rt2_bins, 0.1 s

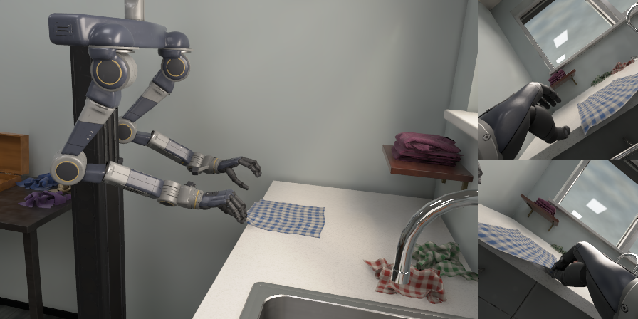R 414 -47 932, 69 14 -71, 71 9 70, 0, tips 17 44 125, 22 51 126, 8 49 126, -13 47 121, -28 49 110. L 383 206 973, 81 -12 -58, -57 8 -81, 52, tips 15 -13 124, 21 -80 125, 4 -81 125, -13 -81 121, -28 -83 110. Base. Camera 690 -1249 1442, -23 94 -25, 97 25 5

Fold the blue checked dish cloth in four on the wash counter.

0 128 128 128 128 128 128 255 128 128 128 128 128 128 128 128 128 128 128 128 128 128 128 128 128 128 128 128 128 116 128 128 128 128 128 128 128 128 128 128 128 128 128 128 128 128 128 128
